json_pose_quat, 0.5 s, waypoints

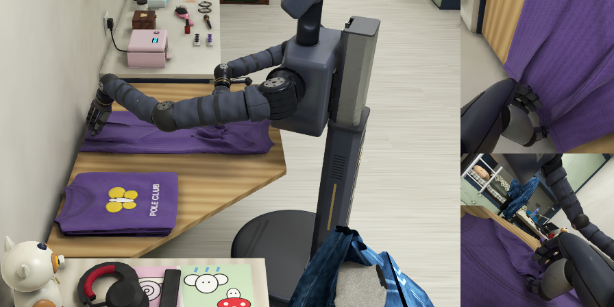R 343 -54 764, -15 60 -78, -35 71 61, 30, tips 15 24 124, 21 70 125, 4 69 126, -12 69 122, -27 72 109. L 739 197 762, 29 48 -83, -37 85 37, 31, tips 15 -24 124, 21 -70 125, 4 -69 125, -12 -70 121, -27 -72 110. Base. Camera -302 1616 1859, 28 -77 -57, -93 -36 2
{"right": {"position": [0.343, -0.054, 0.764], "rotation": [0.012, 0.194, -0.924, -0.330], "gripper": 0.030, "thumb": [0.015, 0.024, 0.124], "index": [0.021, 0.070, 0.125], "middle": [0.004, 0.069, 0.126], "ring": [-0.012, 0.069, 0.122], "little": [-0.027, 0.072, 0.109]}, "left": {"position": [0.739, 0.197, 0.762], "rotation": [0.190, -0.151, 0.943, 0.225], "gripper": 0.031, "thumb": [0.015, -0.024, 0.124], "index": [0.021, -0.070, 0.125], "middle": [0.004, -0.069, 0.125], "ring": [-0.012, -0.070, 0.121], "little": [-0.027, -0.072, 0.110]}, "base": [0.000, 0.000, 0.000]}

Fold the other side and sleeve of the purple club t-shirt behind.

{"right": {"position": [0.358, -0.081, 0.785], "rotation": [0.001, 0.172, -0.957, -0.233], "ring": [-0.013, 0.069, 0.122]}, "left": {"position": [0.737, 0.187, 0.773], "rotation": [0.194, -0.165, 0.958, 0.131], "middle": [0.004, -0.070, 0.125]}}
